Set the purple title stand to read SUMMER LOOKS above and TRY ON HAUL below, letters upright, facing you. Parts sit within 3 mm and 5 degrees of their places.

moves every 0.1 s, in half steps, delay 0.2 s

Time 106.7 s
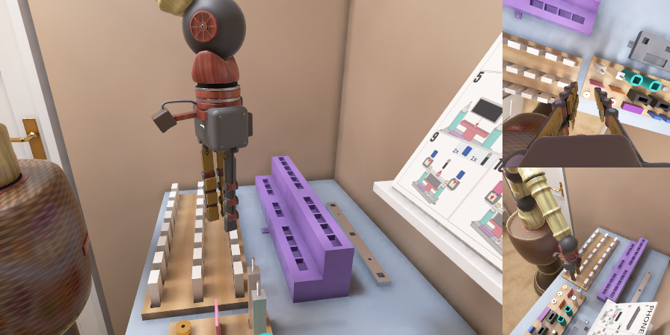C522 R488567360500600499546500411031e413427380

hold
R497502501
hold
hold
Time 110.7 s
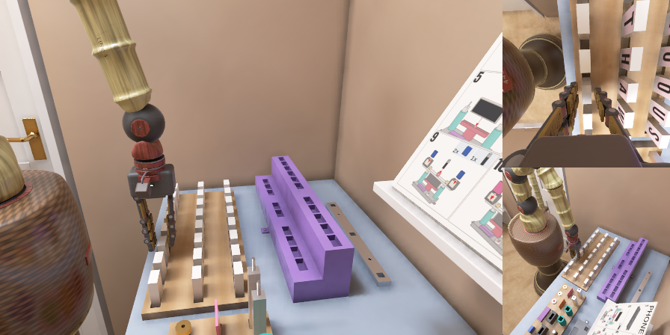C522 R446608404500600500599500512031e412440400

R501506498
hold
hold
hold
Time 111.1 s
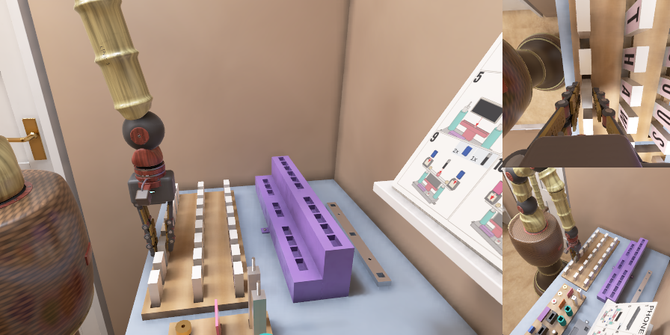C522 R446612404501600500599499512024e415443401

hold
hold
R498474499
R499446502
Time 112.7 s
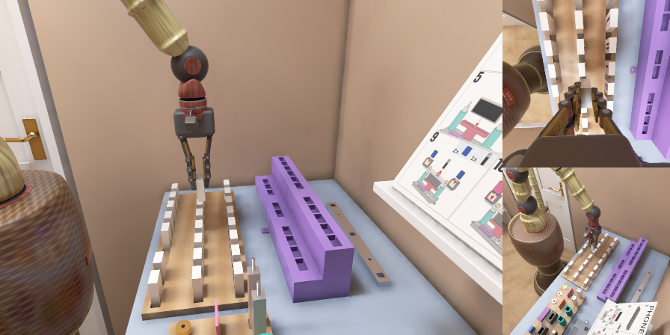C522 R467582430500600499599500512017e405432409

R572490588
R572492588
R573492586
R573490586
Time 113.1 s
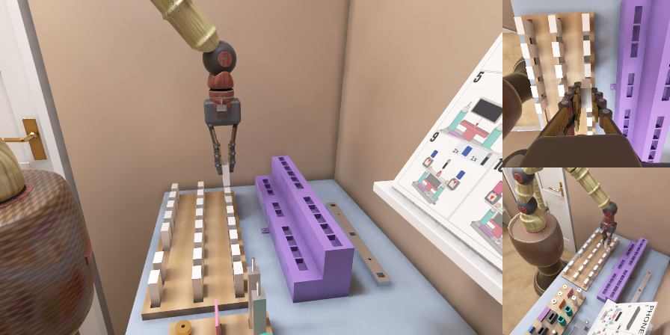C522 R484580450500600499599500512017e414438418

R572490588
R572490588
R572492588
R573492586503500499500
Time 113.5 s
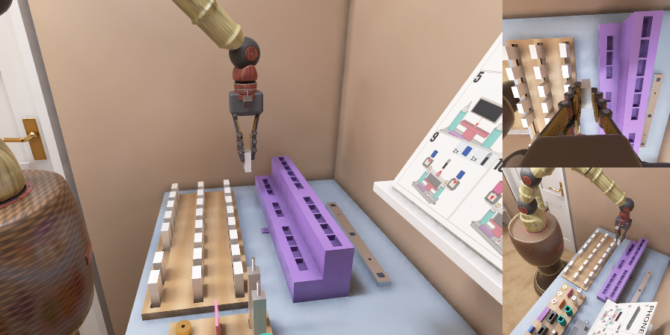C522 R499578468500600500599500512017e423446427

R575494587
R573498586
R570504583
R561510574
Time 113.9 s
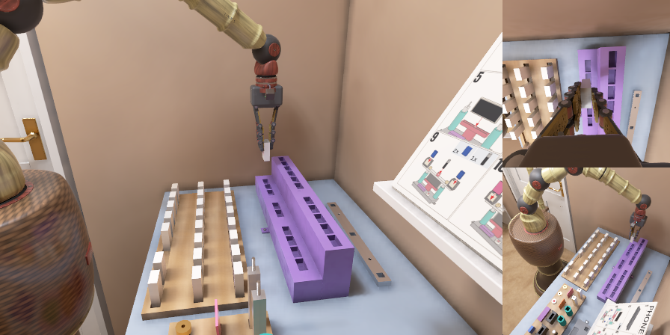C522 R514576486500600500599500512017e433458437

R543520553
R524524528
R510518507
hold
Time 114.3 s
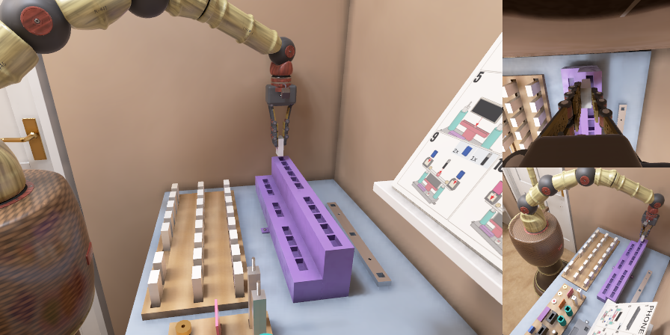C522 R525579500500600500599500512017e441474446

hold
hold
hold
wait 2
R497498496
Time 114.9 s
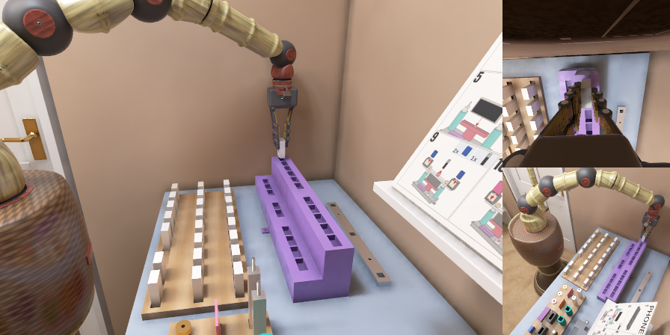C522 R526580500500600501599500512017e442476447

hold
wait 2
R500506496
R503512495
R503516495499500502500
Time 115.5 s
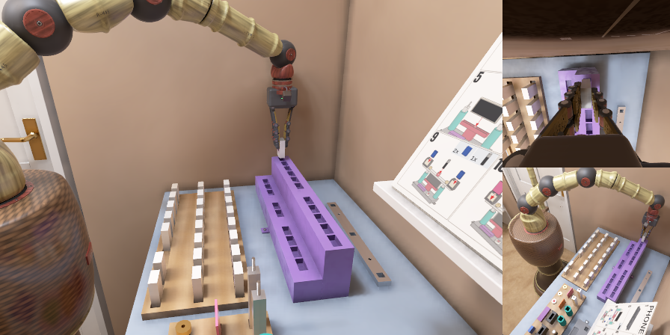C522 R526580500500600501599500512017e442476447

R500516496
R499516497
R497516496
R497516496
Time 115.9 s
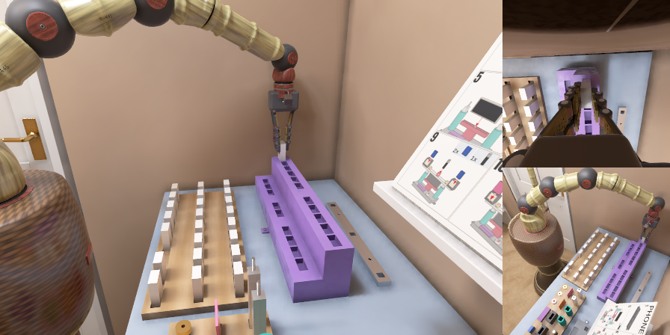C522 R527583500499600500599501512017e443478447

R497512496
R497508496
hold
hold
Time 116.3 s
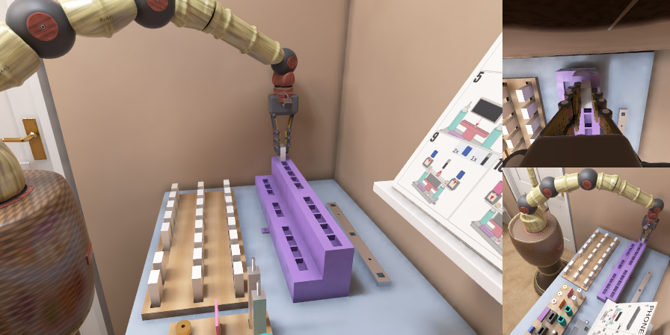C522 R527586500500600500599500512017e444479448

R497502496500500500510
R497502496500500500508
hold
hold
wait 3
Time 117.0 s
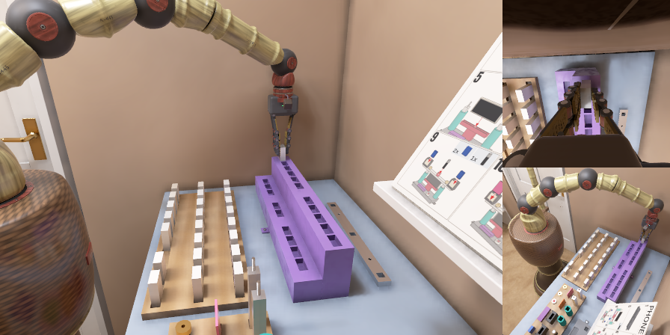C522 R527586500500600500599500512021e444480448

hold
hold
R499476497
R499452497
R497436492
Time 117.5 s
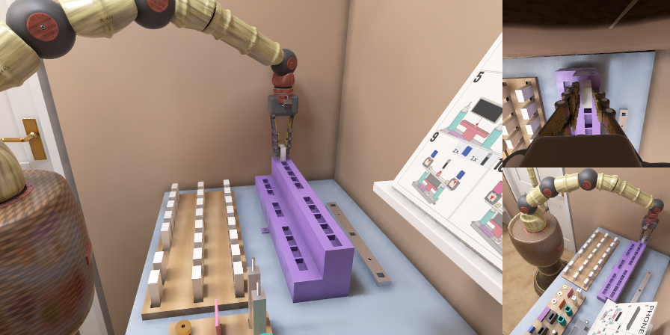C522 R527586500500600500599500512025e444480448

R488446480500500500506
R474468453
R461486426
R449506405
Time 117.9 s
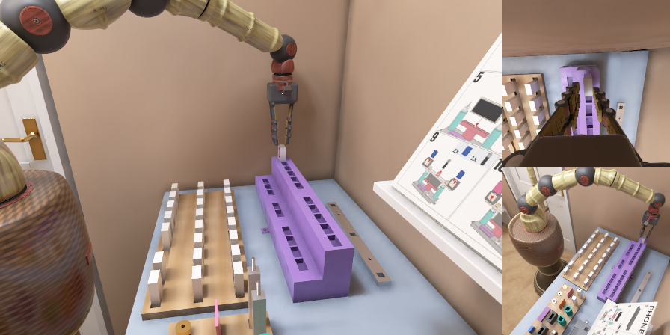C522 R526575498500600500599500512025e441474446

R447512401
R446520399
R445522400
R446524399
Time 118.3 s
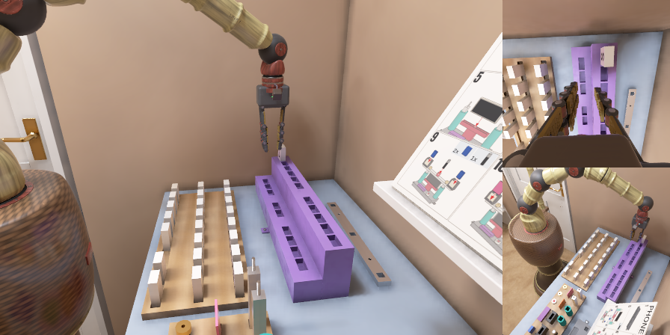C522 R516576480500600501599500512031e435460436

R448524400
R448526400
R447528401
R447530401
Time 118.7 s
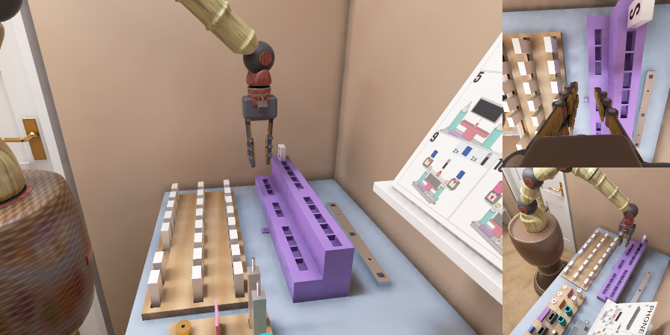C522 R505581460500600501599500512031e429451426

R449532402
R448538404
R450544408
R456552419
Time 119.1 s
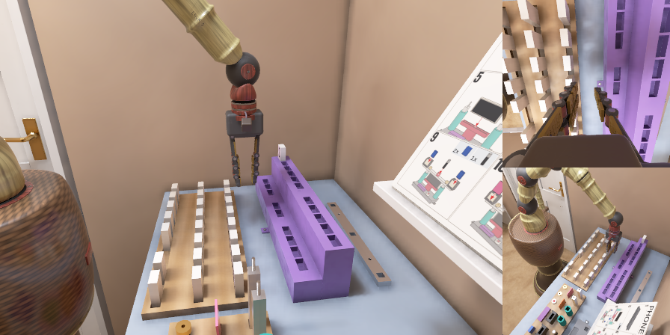C522 R496586443500600501599500512031e425445417

R464556435498500499500
R476552459
R488542478
R497524492
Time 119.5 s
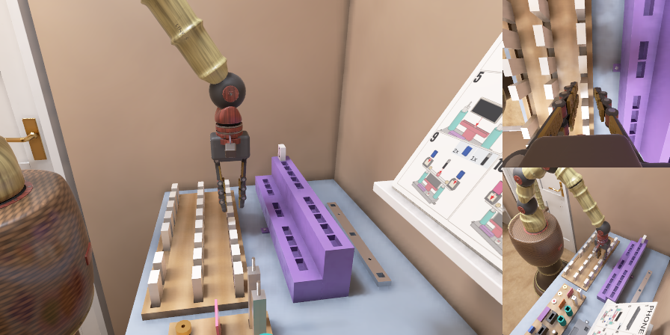C522 R487598426500600501599500512031e424446411

hold
hold
hold
hold
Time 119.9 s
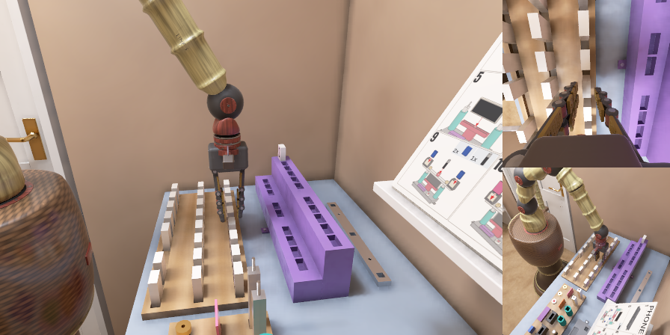C522 R486602424500600500599500512031e427448410

hold
hold
R497502501
hold
R497502501
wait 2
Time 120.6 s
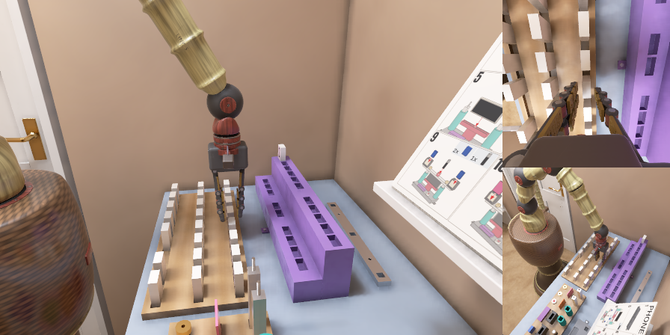C522 R486602424500600500599500512031e426448410

R501520498
R501538498
R499548497
R498540499500500500481
R496528498
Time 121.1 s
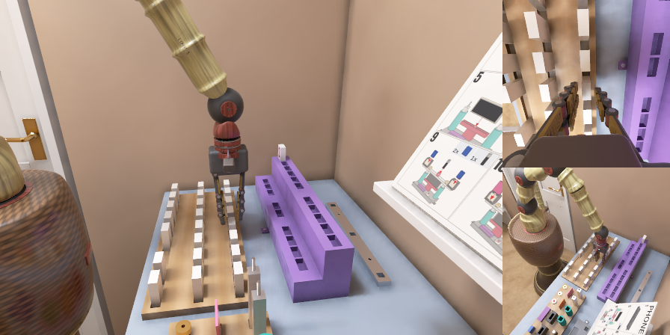C522 R486604424500600500599500512031e429450411

R498516499
R498506499
hold
hold
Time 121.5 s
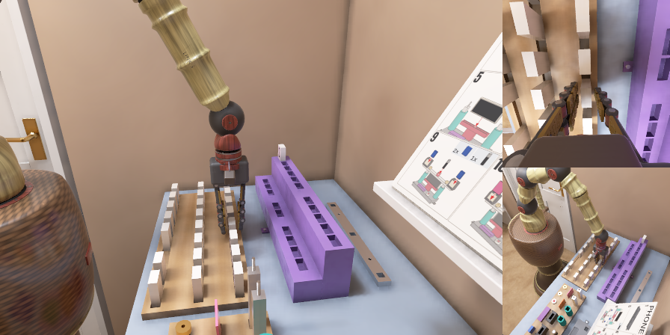C522 R486611424500600500599500512030e432454412

hold
hold
hold
R498474499
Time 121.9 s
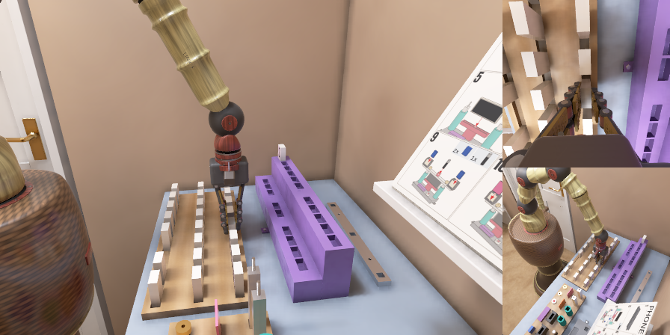C522 R486612424500600500599500512017e432454412

R500448500
R504422506
R505420512
R519420530
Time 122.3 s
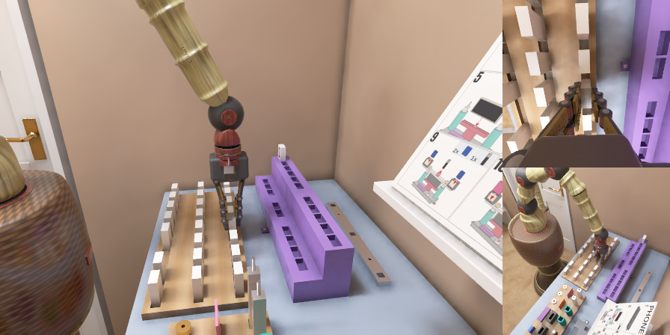C522 R487607424501600500599499512017e429451411

R530426547
R543438566
R549448581
R556460589
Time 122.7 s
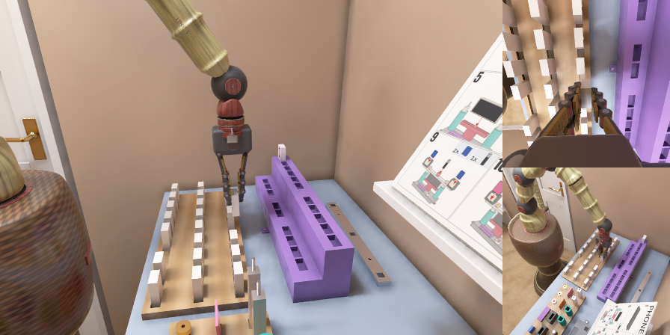C522 R490591430500600500599500512017e423444412

R559470592
R559478595
R559484595
R559486595
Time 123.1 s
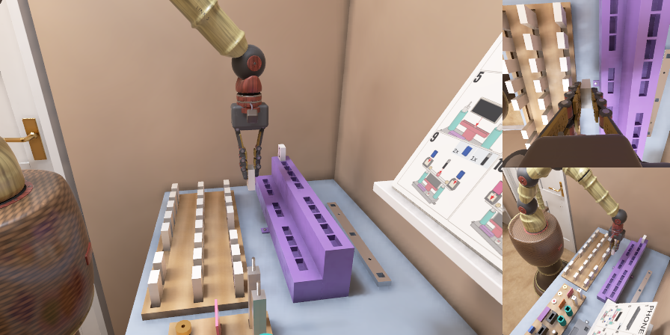C522 R501582447500600499599500512017e426446419

R559488595
R561488596
R560492593
R558500590502500501500
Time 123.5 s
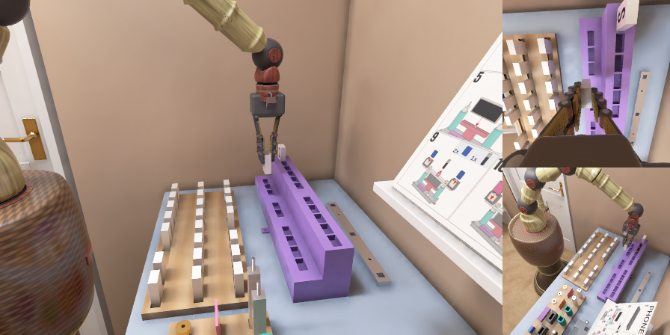C522 R512579464500600499599501512017e433455429

R551508580
R536518557
R519522530
R506516510
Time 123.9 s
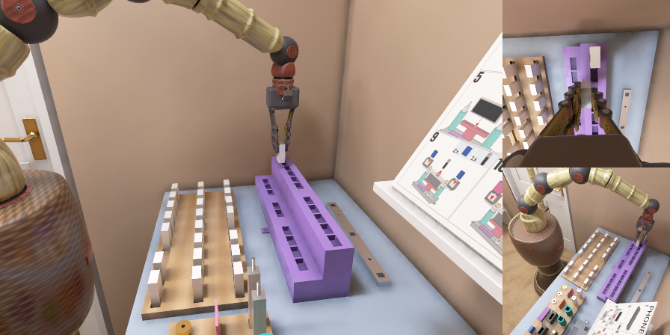C522 R525578485498600499599502512017e441469439

hold
hold
hold
hold
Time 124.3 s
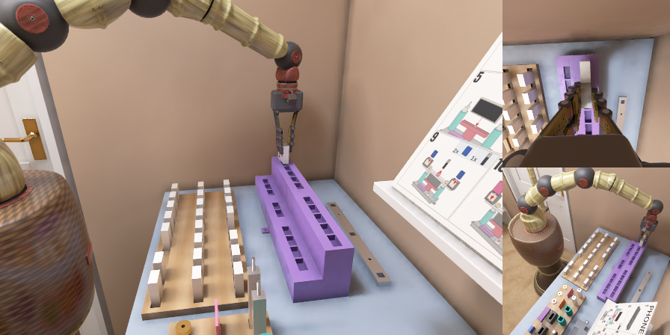C522 R528581490499600500599501512017e443474442

hold
R498500495
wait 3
R497504496
R499508497
R499510497
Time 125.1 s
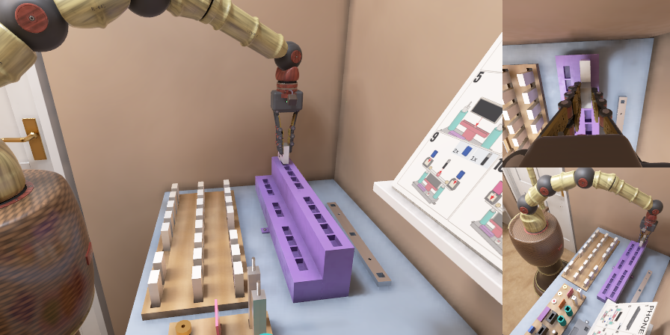C522 R528581489499600500599501512017e443474442

R499510497
R497512496
R497516496
R499516497
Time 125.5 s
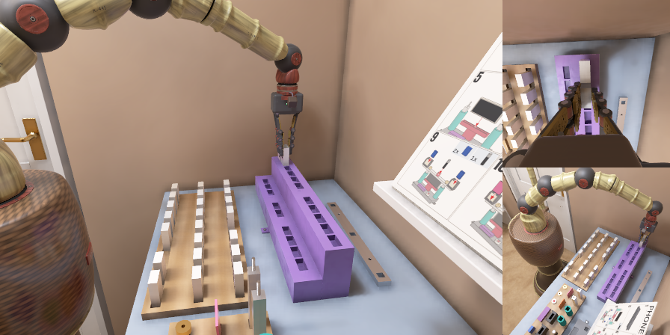C522 R528583489499600500599501512017e444475442

R499514497
hold
hold
R497502496500500500510
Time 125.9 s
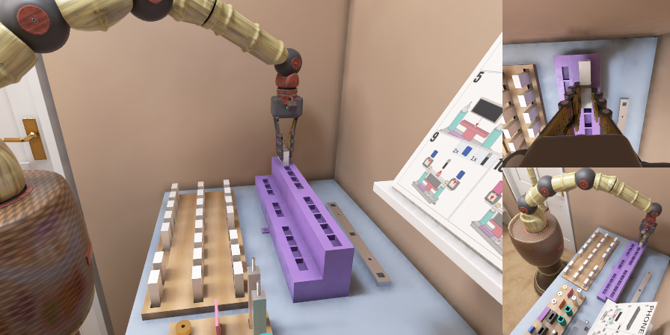C522 R528586489499600500599501512017e444476442

R497502496500500500508
hold
hold
hold
hold
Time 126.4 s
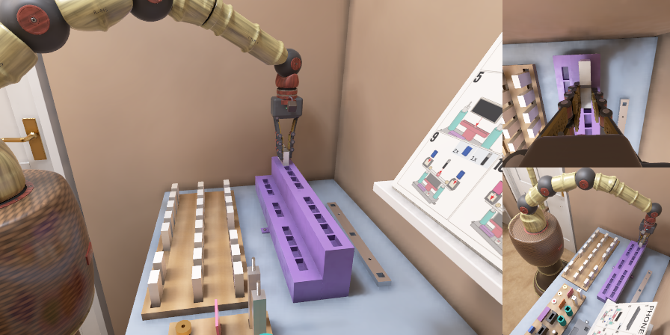C522 R528586489499600500599501512019e444476442

hold
hold
R499476497
R496450498
R492428498
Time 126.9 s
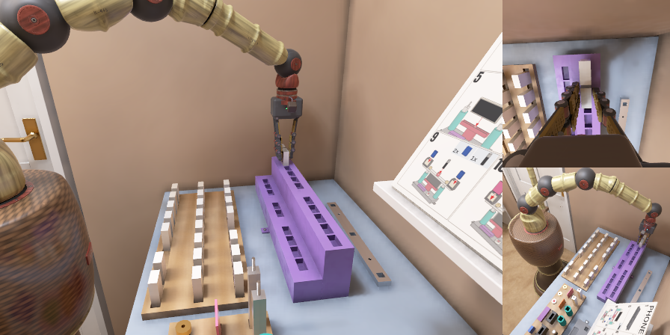C522 R528586489499600500599501512025e444476442

R479432496500500500506
R454452493
R429474489
R405500488
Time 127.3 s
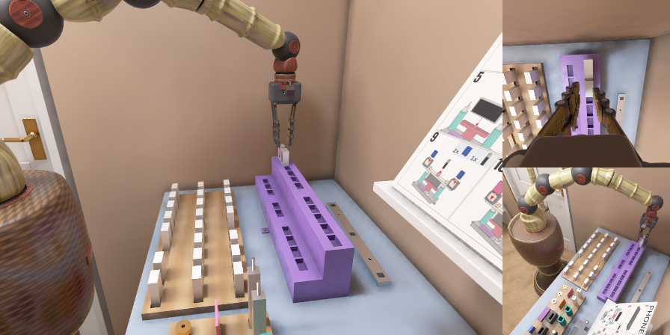C522 R526573489500600500599500512025e441469441

R395514487500500500500
R388526486
R391530485
R393536486
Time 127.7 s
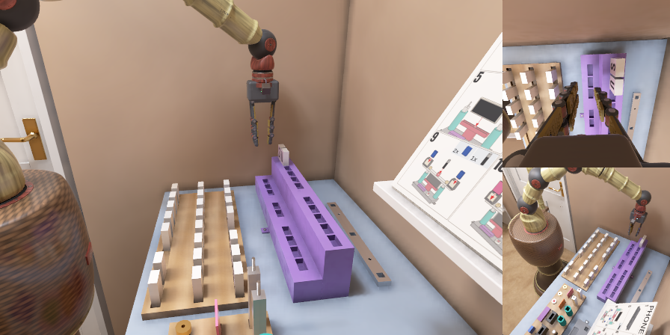C522 R507574487500600500599500512031e430456438

R395540487
R395542487
R395542487
R397548486
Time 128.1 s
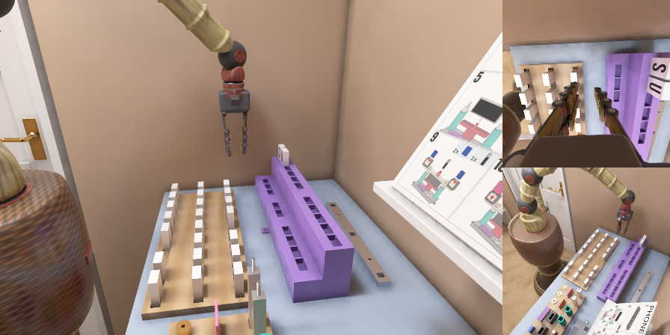C522 R488580485500600500599500512031e419448437

R403554489500500500500
R414564488
R428566491
R454558493
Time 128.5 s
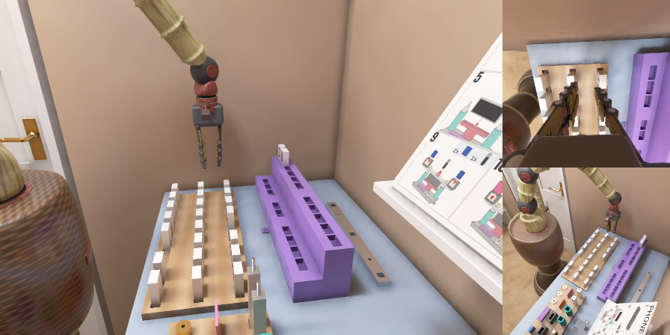C522 R466591483501600500599499512031e411445437

R478544495
R493524496
hold
hold
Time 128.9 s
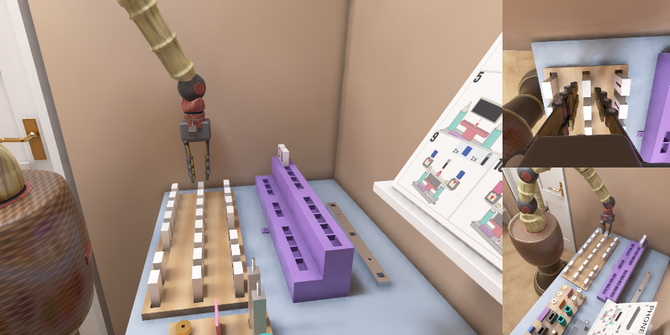C522 R458602482500600500599500512031e411449441

hold
hold
R501520498
R501538498
R499548497
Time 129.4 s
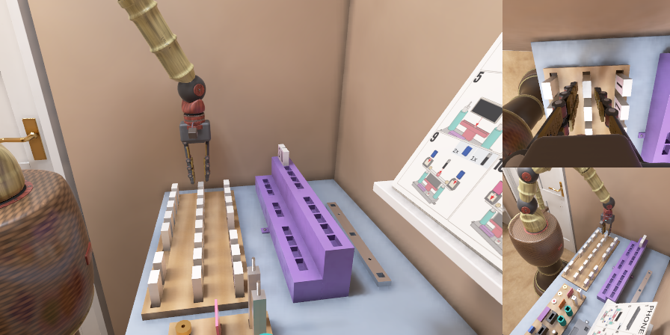C522 R458602482500600500599500512031e411449441

R498540499503500499481
R499526497
R499514497
hold
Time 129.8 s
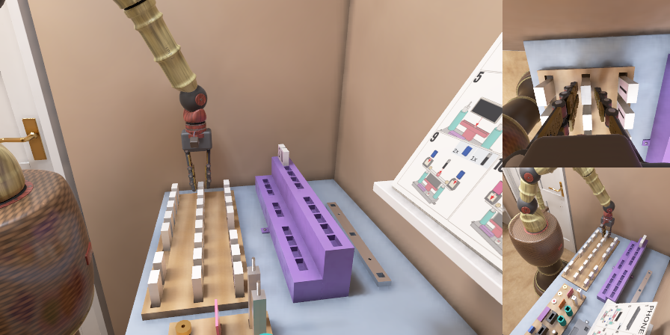C522 R458609482500600500599500512031e414454444

Re508500511
hold
R499502497
R497502496
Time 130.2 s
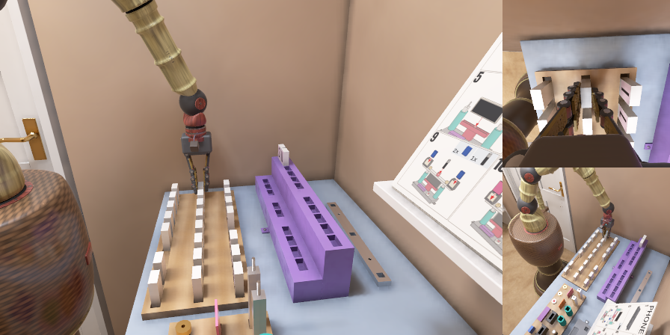C522 R458611482500600501599500512018e415455444

hold
hold
hold
R499476497
R504450497
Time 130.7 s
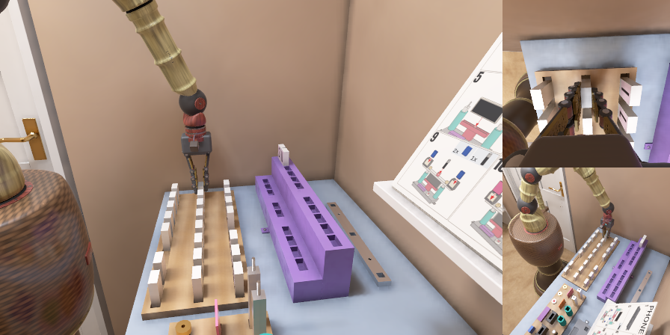C522 R458611482500600501599500512017e415455444

R522426496500500500500
R543422490
R570428486
R587436483
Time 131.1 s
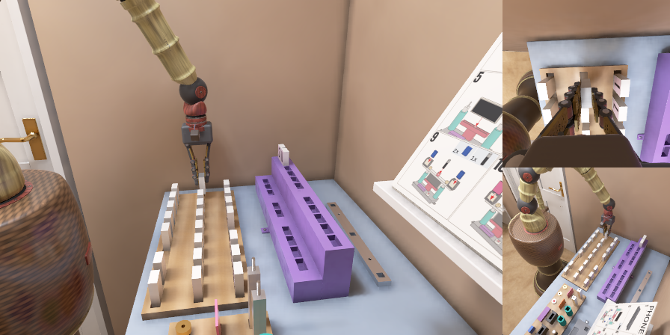C522 R461601482501600501599499512017e413450441

R600450479
R607456480
R609462479
R608460481
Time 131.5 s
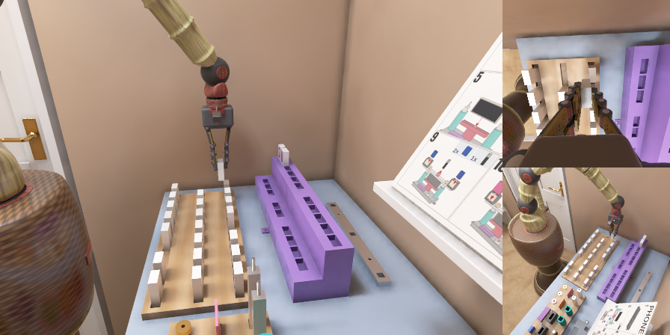C522 R478589479500600501599500512017e416447436

R608462481
R609466484
R611472489
R611476498
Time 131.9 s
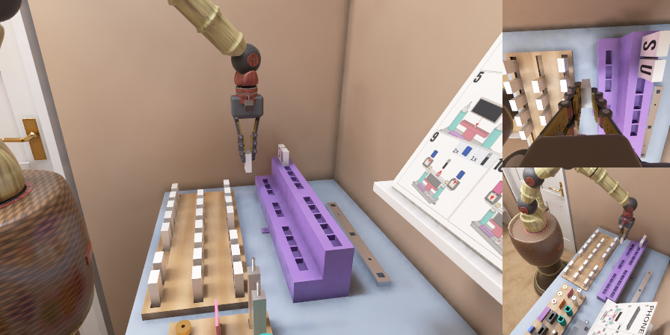C522 R500581475500600500599500512017e425451433

R604490508
R590504517
R563520518
R537522516
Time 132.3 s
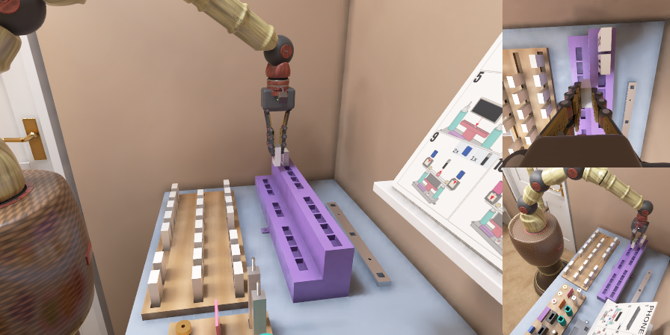C522 R522577475499600500599501512017e437460433

R513516509502500496500
hold
hold
R497502496
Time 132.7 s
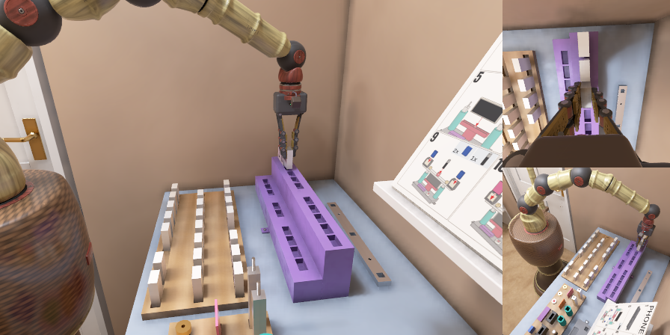C522 R530581478500600500599500512017e443469436

hold
R499504497
R498504499
R498508499
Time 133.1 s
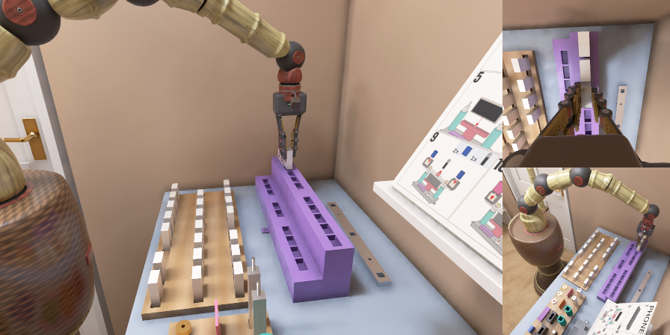C522 R529581478501600501599499512017e443469436

R496510498
R497514496
R499514497
R499516497
